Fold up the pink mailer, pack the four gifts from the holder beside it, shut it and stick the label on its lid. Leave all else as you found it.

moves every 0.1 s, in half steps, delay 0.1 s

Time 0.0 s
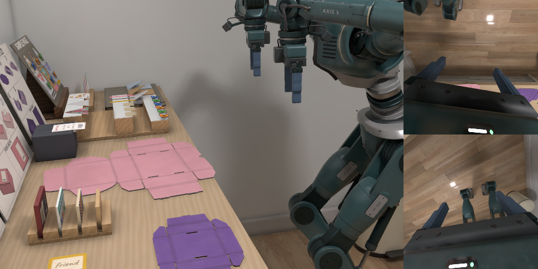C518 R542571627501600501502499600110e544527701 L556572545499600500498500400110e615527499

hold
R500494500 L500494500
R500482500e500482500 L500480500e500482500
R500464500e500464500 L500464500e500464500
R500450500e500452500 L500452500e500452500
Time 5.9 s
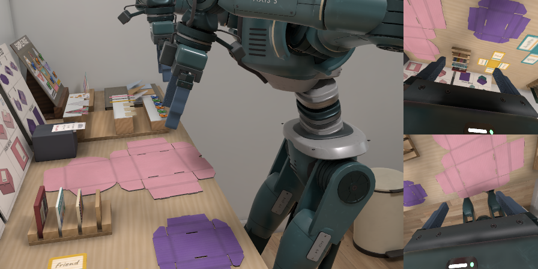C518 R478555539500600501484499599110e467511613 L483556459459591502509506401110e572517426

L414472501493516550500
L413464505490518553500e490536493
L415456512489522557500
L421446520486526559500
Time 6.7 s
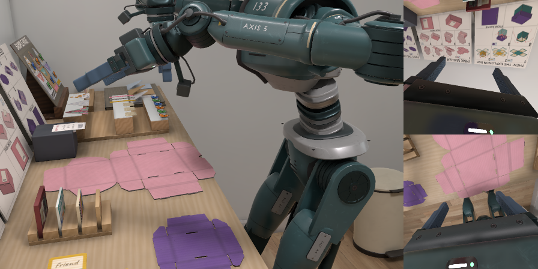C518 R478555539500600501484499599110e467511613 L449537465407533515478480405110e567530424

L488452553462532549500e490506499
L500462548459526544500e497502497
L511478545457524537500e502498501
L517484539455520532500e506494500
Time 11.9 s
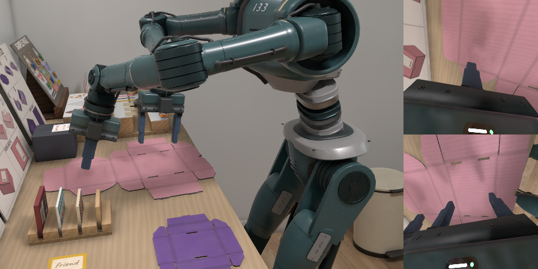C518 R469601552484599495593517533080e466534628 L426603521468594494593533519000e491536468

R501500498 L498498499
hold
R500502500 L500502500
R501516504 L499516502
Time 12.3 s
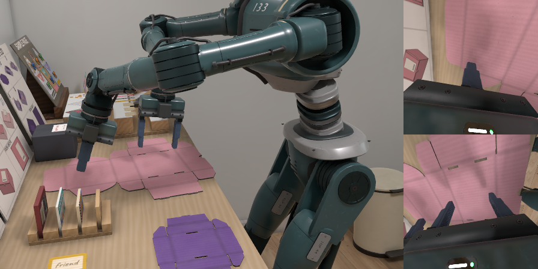C518 R469603552483598495594518528080e466536628 L425604522466594494592535518000e491537469

R501534509 L498532506
R501544511e503514505 L498540508
R500540506e503516505 L498536508
R501524498e501512496 L498524499
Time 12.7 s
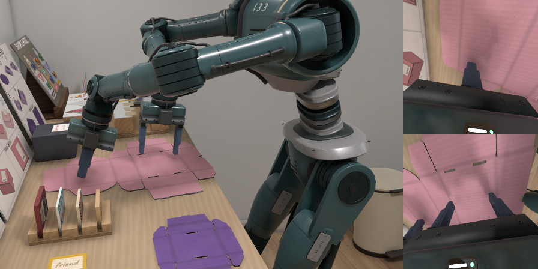C518 R469609554483598495594517528080e467538629 L424609523466594494592535518000e490540471

R504510489e499510489 L495510490
R506510473498506499500e497508470 L491510483
R508510459498510499500 L487510475
R510510455498512499500 L487510473
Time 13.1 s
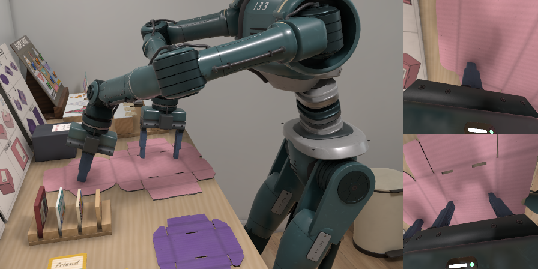C518 R470611552483599496595517527079e466539626 L424611522465594494592535518000e490541471

R508510461498512501500 L491510476
R503510478498510501500 L494510486
R500510494 L498508493
L497494497
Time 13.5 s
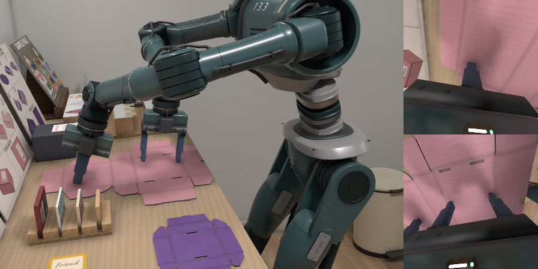C518 R471611546484599497596516521080e466540619 L422611519466594494592535518000e491541470

R498508499498502501500 L494478492
R498512499490500491500 L482472469
R498516499481498480500 L473476446500498500500
R498518499477498474500 L467482431
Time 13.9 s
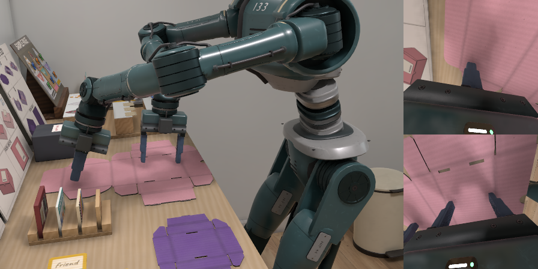C518 R471611546488599495597513520080e466541621 L421608517466594494592535518000e491539469

R498518499476498476500 L467484436500498500500
R498516499484498485500 L478490456
hold
hold
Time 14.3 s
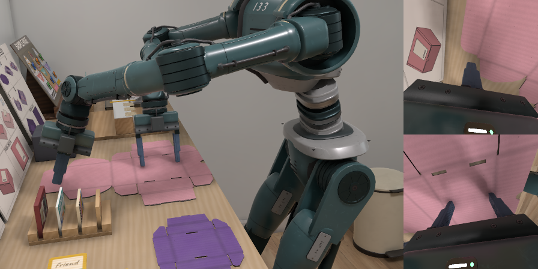C518 R471613546505598480598499521080e468545630 L415605505466594493592535519000e493537465

hold
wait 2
L498502501
hold
hold
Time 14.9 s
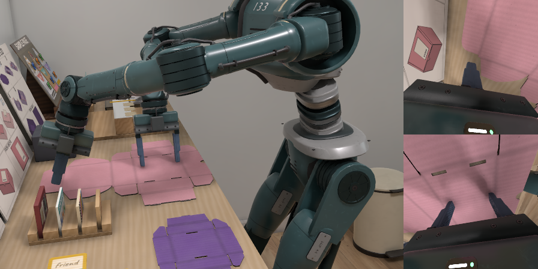C518 R471613546505598480598499521080e468545631 L415605504466594493592535519000e493537465

hold
R500516500 L498522499
L496540499
L496542499
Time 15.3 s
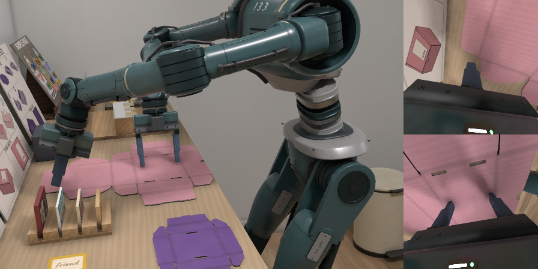C518 R471613546505598480598499521080e468545631 L414607505466594493592535519000e493538466

L496528499
L498516499
hold
hold
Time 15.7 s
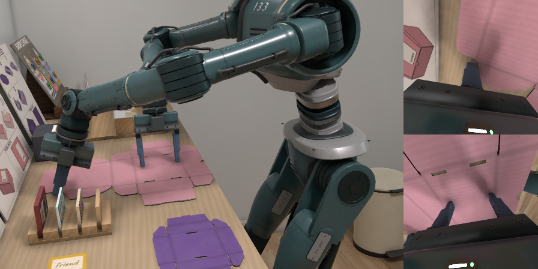C518 R471613546505598480598500521080e468545631 L414612505465594493592535519000e492541467

L499506498
L499510498
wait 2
R500522500500498500500 L499506504
R500526500499496502500 L500504513
L497502522
L495500524
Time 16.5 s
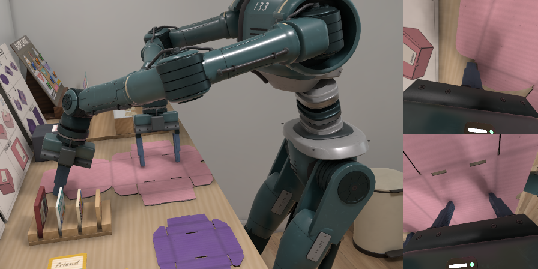C518 R471613545505598479598500522080e468545631 L414612506466594493592535519000e492541468

R500526500 L495492517
L497482516
L500470513
L503464511
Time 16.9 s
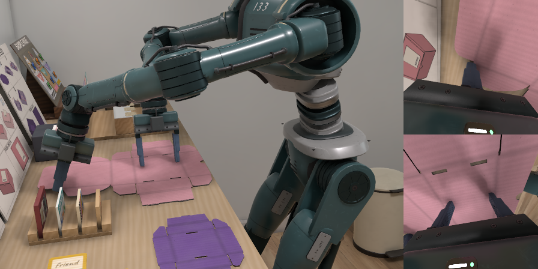C518 R471613546505598480598500521080e468545631 L414609507466594492591535520000e491541469

L507456512
L509450513
L513446512
L517444513
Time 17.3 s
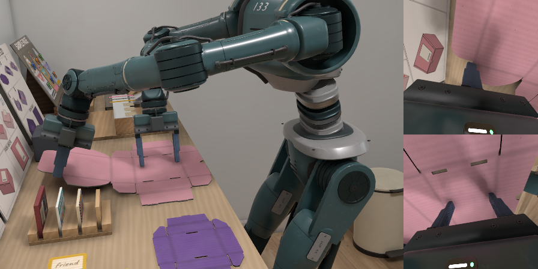C518 R471613546505598480598500521080e468545631 L415600508466594492591535519000e492536467

L521446513
L523448513
L528450513e507466483
L531450514
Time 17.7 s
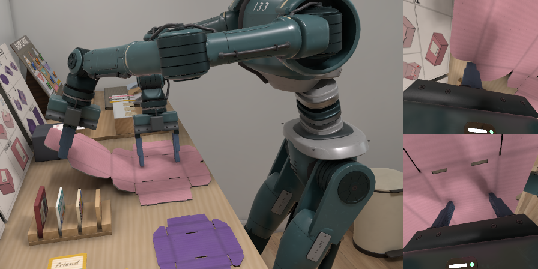C518 R471613546505598480598500521080e468545631 L420590509466594492592535519000e493531464

L536454513
L538458512
L540460512
L544462513
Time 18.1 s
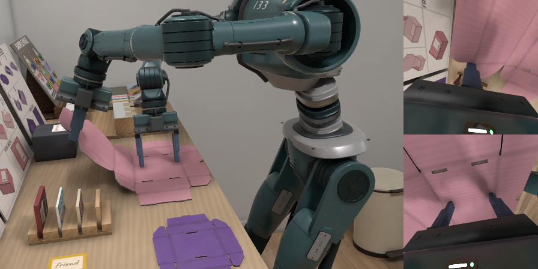C518 R471613546505598480598500522080e468545630 L427580511465593492591536519000e495525460

L548466515
L550468515
L554472516
L555476517
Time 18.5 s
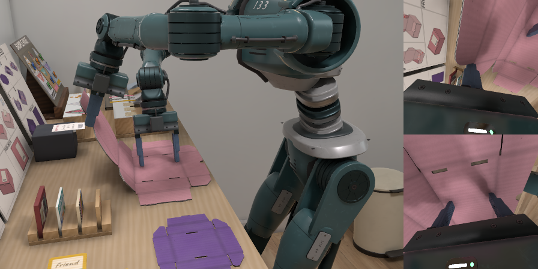C518 R471613546505598480598500522080e468545630 L437573513465593492591536519000e498521456

L559480518
L549488517
L493506504
L428528489
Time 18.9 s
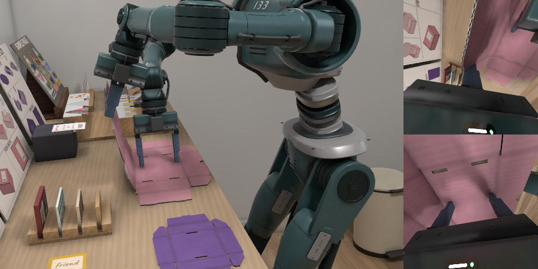C518 R471613545505598480598500522080e468545630 L447570514465593492591536519000e501519453

L399548475
R502524501 L406556467501500498500
R502510501 L422544461
R502494507500498500486 L440526465502500499500
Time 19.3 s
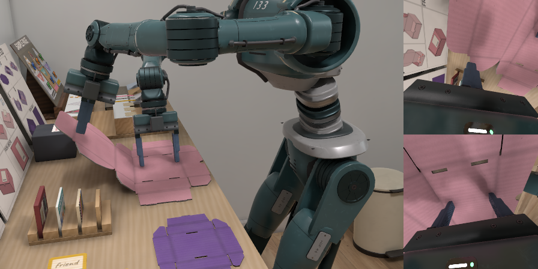C518 R471613545505598480598500522080e468545630 L429579509466594493592534520000e497523457

R497486539490498499500 L462522480518504497500
R489480572478500497500 L479530494533506493500
R485484591472502496500 L487536500542506492500
R484488593473502494500 L487538500542506492500
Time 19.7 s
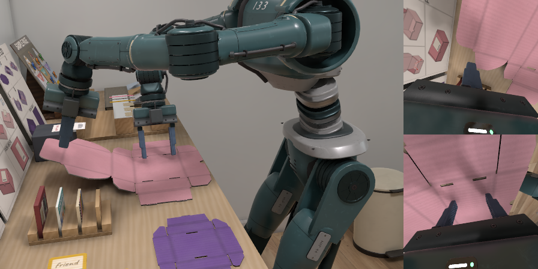C518 R469609558507594468598500522066e475544649 L421585506471595513594526523000e498531456

R483494591473500494500 L489536501542508492500
R483498591473500494500 L489536501543508490500
R482504593475502494500 L489536501543506490500
R481508588476502495500 L489536501543506490500
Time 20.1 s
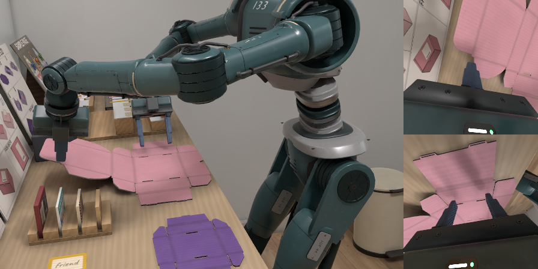C518 R466608575510587452598500521066e487544666 L419592506478589539596514523000e500538454

R487522555484500497500 L490532499542508492500
R494534521 L490530499540508491500
R500528500 L494520500526504496500
L498510501
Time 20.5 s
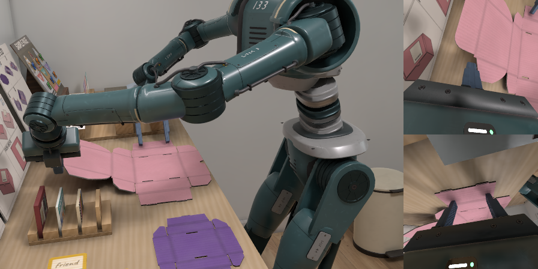C518 R464612584512582443598500521066e497544675 L417598506486574565598501521000e499549460

hold
hold
hold
L498500499
L496500499501500498500
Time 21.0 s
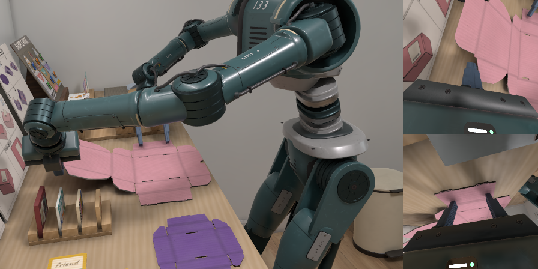C518 R464612584512581443598499521066e497544675 L417598506485574566598501521000e499549460

hold
hold
hold
R501520498 L498520512500504500500
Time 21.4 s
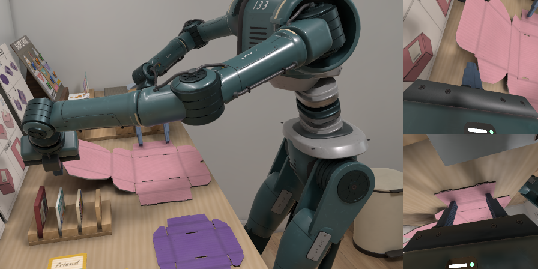C518 R464612584512581443598499521066e497544675 L417598506486574566598500521000e498549461

R501524498 L503530524500508500500
L524490524
L547434517
L576410517
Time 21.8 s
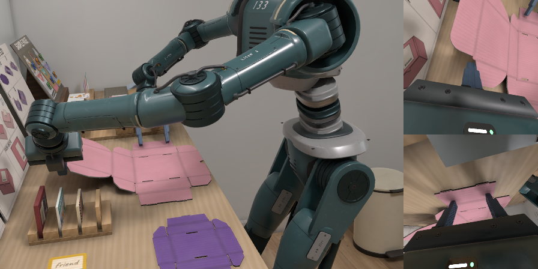C518 R464612584513581443598499521066e497544675 L419597509487574566598501518000e499550461

L592418520
L588442521e553472437
L579462516e547476449
Re495502496 L571476515
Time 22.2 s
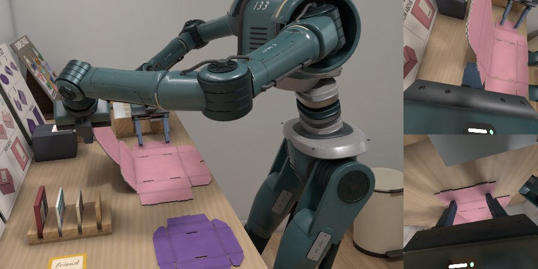C518 R464612584513581443598499521066e497544675 L436581512487574566598501518000e510544445

L573480516
L586476520497502497500
L601476525492502498500
L606496522490500497500
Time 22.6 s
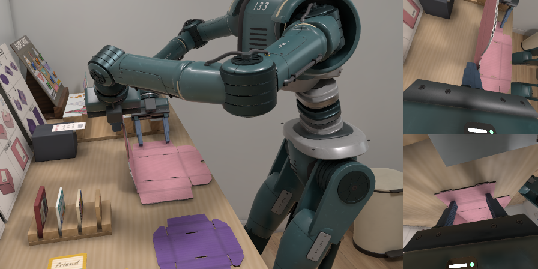C518 R464612584513581443598499521066e496544675 L453576516488576564599501517000e519540437

L604524517489502495500
L597556511488508486500
L582578506488514478500
L560594502492520470500
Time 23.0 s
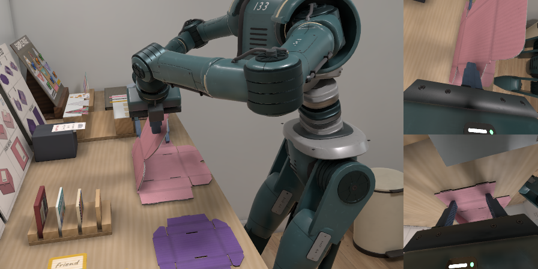C518 R464612584513581443598499521066e496544675 L476585519497582557599494513000e528540432

L540596500495520469500
L519576500499514477500
L508552500500508485500
L501526498500504494500
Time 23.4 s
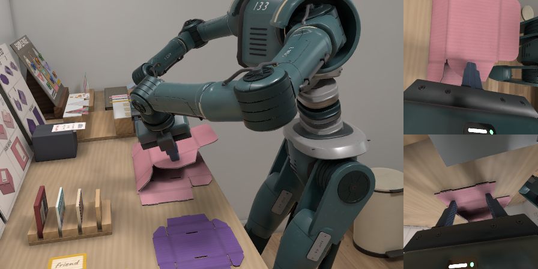C518 R464612584513581443598499521066e496544675 L482599519516581556598478503000e525546435

L492504498498500501500
L464456489495490515500e500468492
L425412479494482527500
L388404468494480532500
